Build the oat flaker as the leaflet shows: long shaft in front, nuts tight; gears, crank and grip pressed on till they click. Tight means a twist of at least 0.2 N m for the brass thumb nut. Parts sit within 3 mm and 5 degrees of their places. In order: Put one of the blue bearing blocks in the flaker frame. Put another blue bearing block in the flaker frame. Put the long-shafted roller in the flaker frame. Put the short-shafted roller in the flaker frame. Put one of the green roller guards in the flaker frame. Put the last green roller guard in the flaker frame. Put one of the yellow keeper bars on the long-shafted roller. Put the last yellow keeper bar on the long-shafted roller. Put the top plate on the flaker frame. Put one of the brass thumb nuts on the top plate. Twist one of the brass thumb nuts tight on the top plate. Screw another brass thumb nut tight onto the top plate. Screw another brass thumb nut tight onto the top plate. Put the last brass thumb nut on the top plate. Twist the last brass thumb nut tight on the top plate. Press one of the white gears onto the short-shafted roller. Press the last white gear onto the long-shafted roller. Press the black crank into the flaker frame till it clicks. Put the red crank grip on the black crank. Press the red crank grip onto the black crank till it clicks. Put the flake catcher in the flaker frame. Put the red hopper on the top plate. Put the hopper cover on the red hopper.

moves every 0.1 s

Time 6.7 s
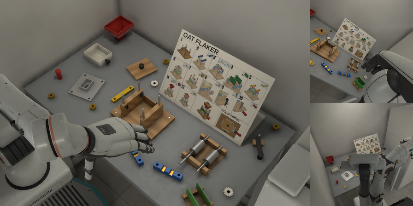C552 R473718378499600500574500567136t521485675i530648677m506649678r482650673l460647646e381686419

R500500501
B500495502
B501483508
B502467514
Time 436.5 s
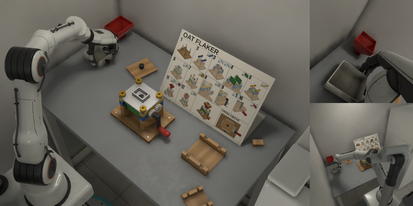C552 R436805563501600499565500576091t521510677i534622678m509622678r486557594l470555585e405695442

Rt500504500i500495500m500495500
Rt500504500i500495500m500495500
Rt500499500i500499500m500495500
Rt500505500i500498500m500498500r500500499l500500499
Rt501516499i499494500m500495499r500500496l500500497
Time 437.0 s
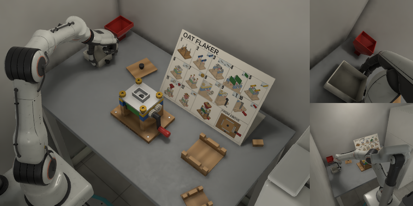C552 R436805563501600499565500576084t521512677i534617678m509616678r486557594l470555585e405695442

Rt501526498i499489499m500491498l501500496
Rt501526497i499488499m500489497r500500496l501501496
Rt501527497i499485499m500486497r500500496l501501496
Rr500500496l501501496
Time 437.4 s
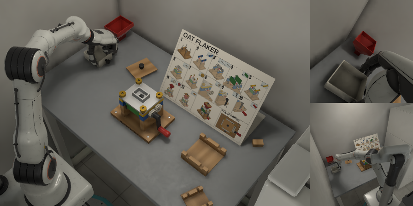C552 R436805563501600499565500576080t521515677i533617678m509617678r486557590l470556581e405695442

Rr500501496l501501497
Rr500501496l500501497
hold
Rr500501496l500501497
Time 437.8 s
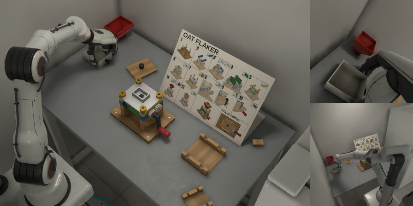C552 R436805563501600499565500576080t521515677i534616678m509616678r486557584l470558576e405695442

hold
R500497498r499501497l500501497
R500488498
R500479495500502500500r499502499l500501499
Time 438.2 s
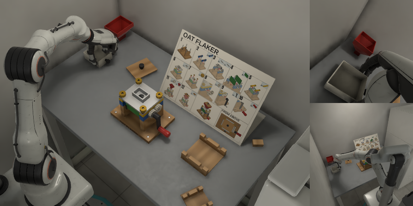C552 R436803563501600499565500576080t521515677i534616678m509616678r486558580l469559573e405695442

R502476482499507502500
R505478466497512503500
R506481456496515504500r500502499
R504483453495517504500
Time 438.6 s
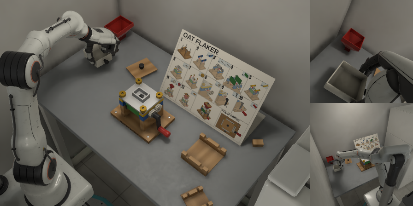C552 R437795554498600497574504567080t521515677i534616678m509616678r486560580l469559573e404690432

R503484451495518505500
R502484450495518504500
R501485449495518504500
R499487450495517504500
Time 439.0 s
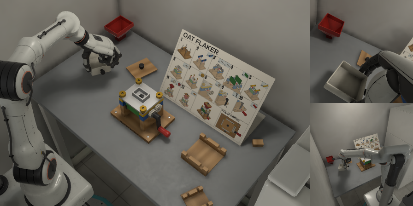C552 R438788533490599494589512545080t521515677i534616678m509616678r486561580l469560572e402687418

R497488449495518504500
R496489449495518504500
R496490450494517504500
R496492449494518503500
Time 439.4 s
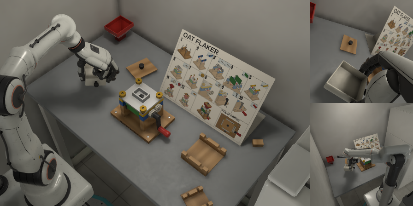C552 R437783508482598492597519515080t521515677i534616678m509616678r486561580l469560572e399685404

R495493451494518503500
R495495451494518502500
R499498451493517501500
R502502451492517500500t503527497m499486498
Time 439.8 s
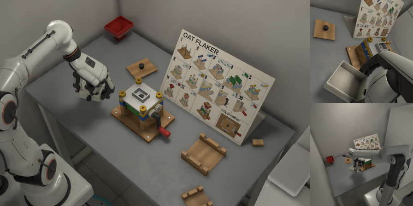C552 R435780487477597492597522487080t521515677i534616678m509616678r486561580l469560572e397686393

R504504451492517499500
R506505453492517497500
R511509456492517495500
R518514461494516493500
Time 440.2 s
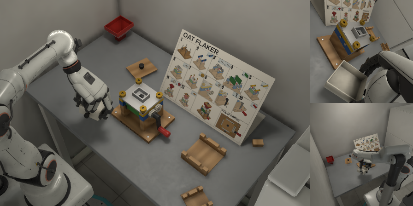C552 R437782469478597490592517464080t522515677i533616678m509616678r486561580l469560572e394687385

R526519467497515491500
R530522473500514489500
R530525479502513488500
R528524483504512489500
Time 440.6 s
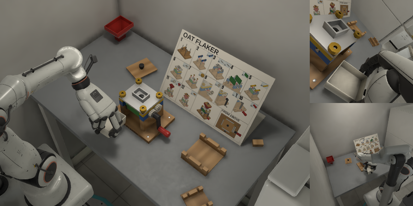C552 R450792455490599493582504442080t522515677i533616678m509616678r486561580l469560572e392687385

R524520488505510491500t500527497
R517514493504507493500
R509507497502503495500
hold
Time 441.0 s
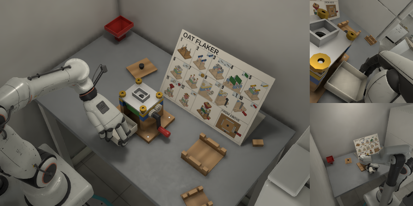C552 R458799452499600500575500434080t521515677i533616678m509616678r486561580l469560572e392687387

R501499500500500499500
hold
hold
R500500500
R501500501
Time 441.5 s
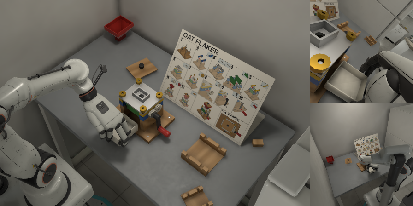C552 R459799452500600500575500434080t521515677i533616678m509616678r486561580l469560572e392687387

R503500502
R504499503
R504499504
R504499504501500499500
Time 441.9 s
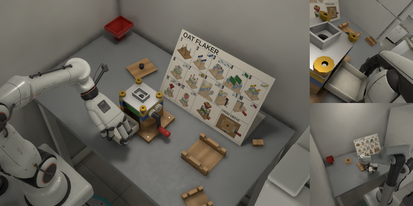C552 R460799454500600500575500434080t521515677i533616678m509616678r486561580l469560572e393686389

R505500504
R504500503
R504499503
R504499504
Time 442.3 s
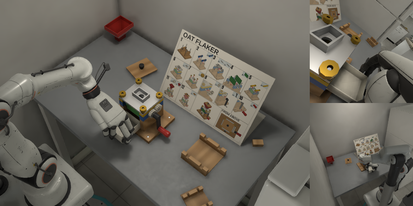C552 R462799456501600500575500434080t521515677i533616678m509616678r486561580l469560572e393686391

R504499504
R504500504
R504500504
R504499504
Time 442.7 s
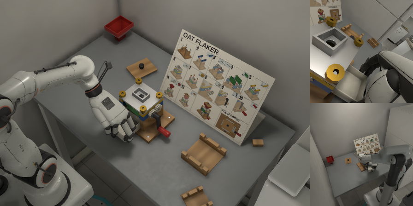C552 R463799458501600500575500434080t521515677i533616678m509616678r486561580l469560572e395686393

R504499504
R504499504
R504500504
R504500503
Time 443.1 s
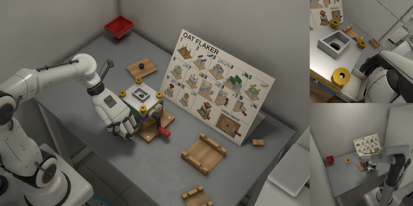C552 R465799460501600500575500434080t521515677i533616678m509616678r486561580l469560572e396686396

R504499503
R504499504
R504500504
R504501503
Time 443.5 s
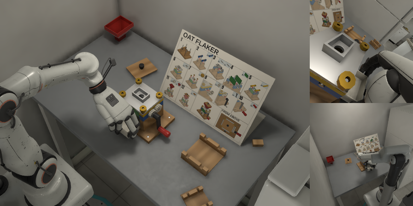C552 R467799461501600500575500434080t521515677i533616678m509616678r486561580l469560572e397685398

R503502503
R503502503
hold
hold
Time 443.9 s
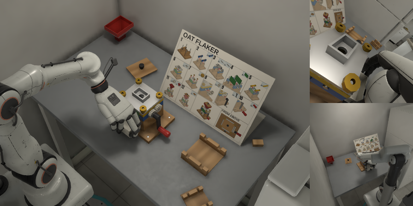C552 R468800463501600501575500434080t521515677i533616678m509616678r486561580l469560572e398685400

hold
Rt500514499i500493499m500493499
Rt499500500i500499500m500499500
Rt500499500i500501500m500501500
Rt500499500i500502500m500502500
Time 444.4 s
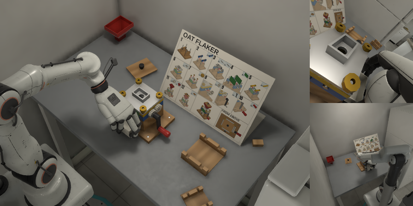C552 R468800463501600501575500434084t521512677i534617678m509617678r486561580l469560572e398685400

Rt500499500i500502500m500502500
Rt500498500i500503500m500503500
Rt500493500i500508500m500508500r500497504l501497503
Rt501495500r500496505l500498504
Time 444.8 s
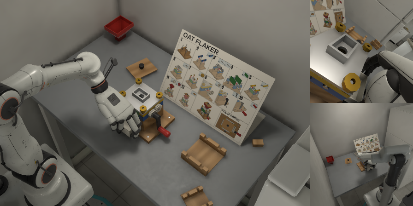C552 R468800463501600501575500434091t521509677i534621678m509621678r486560580l469559573e398685400

Rr500498509l501497508
Rr500499506
Rl501500504
R500500500r500500503l501500502
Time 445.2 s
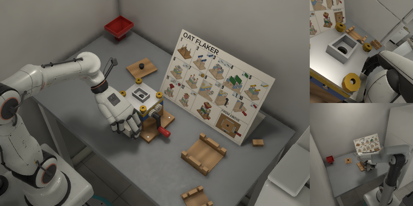C552 R468800463501600501575500434099t522506677i534626678m509626678r486557589l470556581e398685400

Rr500500503l500500503
Rr500500503
Rt500501500r500500503l500500502
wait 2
R500500500
hold
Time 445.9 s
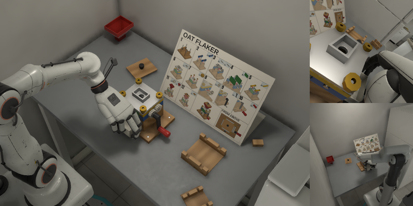C552 R468800463501600501575500434098t522507677i534626678m509626678r486557594l469556584e398685400

hold
hold
R492500491
R484500483
R479499477
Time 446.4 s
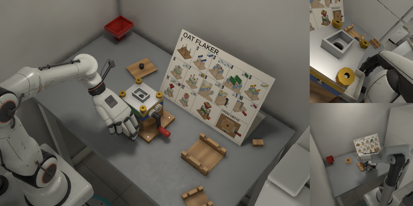C552 R464800459501600501575500434098t522507677i534626678m509626678r486557594l469556584e396686396

R477500477
R474501486
R473501500499500501500
R473501513
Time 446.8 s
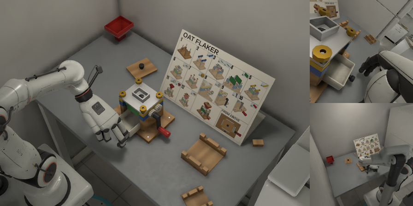C552 R454800454502600501575499434098t522507677i534626678m509626678r486557594l469556584e393687386

R475502520
R486502519
R496501516
R505500513
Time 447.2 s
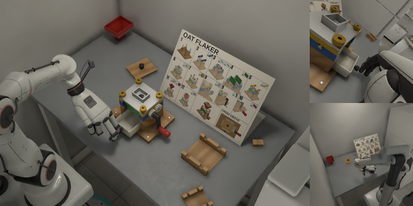C552 R447801460502600500575498434098t522507677i534626678m509626678r486557594l469556584e396686392

R509500511
R511500511
R511500512
R512499512
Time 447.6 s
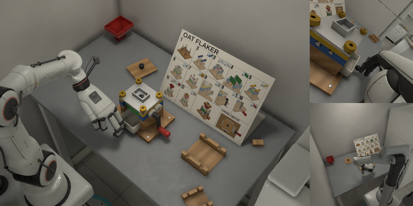C552 R451801466500600500575499434098t522507677i534626678m509626678r486557594l469556584e398685398

R512499512
R511500511
R509500510
R506500506
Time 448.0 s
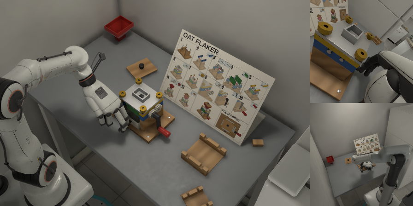C552 R456801472500600500575500434098t522507677i534626678m509626678r486557594l469556584e400685404

R502499501
hold
hold
R500500500
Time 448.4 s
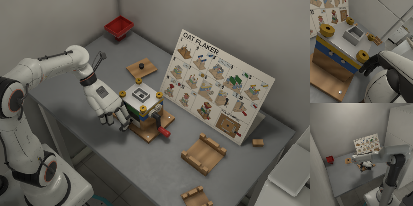C552 R456801472501600500575500434098t522507677i534626678m509626678r486557594l469556584e400685405

R501500501
R503500502
R504499503
R503499503
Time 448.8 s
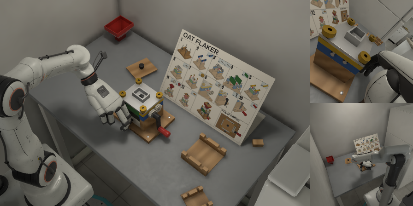C552 R457801473501600500575499434098t522507677i534626678m509626678r486557594l469556584e400685406

R503499503
R503500502
R502500501
hold
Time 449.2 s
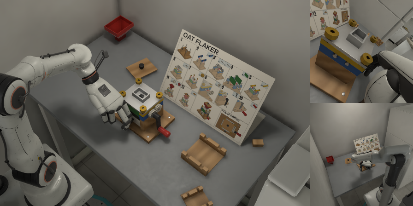C552 R458801474501600500575499434098t522507677i533626678m509626678r486557594l469556584e401685407

R500500499
Ri502501500
hold
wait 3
R499499498
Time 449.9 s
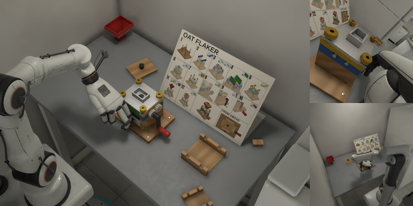C552 R458801474501600500575499434098t522507677i533626678m509626678r486557594l469556584e400685407

R498499497
R499500497i501502500
Ri500501500
Ri499500500
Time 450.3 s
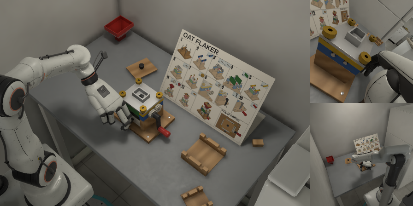C552 R457801473501600500575500434098t522507677i534627678m509626678r486557594l469556584e400685406

Ri499499500
R499498498t500497500i499502500m500503500
R494492494500499500500t500495500i500504500m500505500
R491483490500497499500i500504500
R493474492499492498500
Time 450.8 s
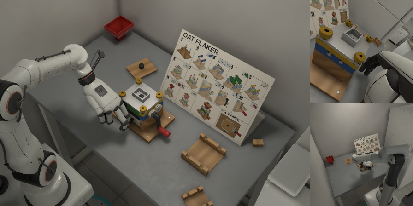C552 R456799472501600500576499435105t522503677i534630678m509630678r486557594l469556584e398685400

R497468496498486498500
R499464499497483498500
R500464500497483498500
R500464502497482497500
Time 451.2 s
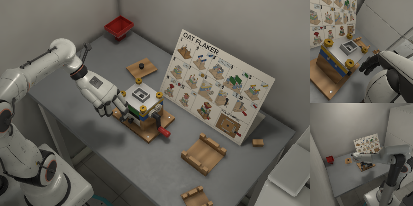C552 R454783470505600498589494455107t522502677i534631678m509631678r486557594l469556584e395687387

R500465504497482497500
R499470508497482497500
R499475512497482497500
R499480517497482497500
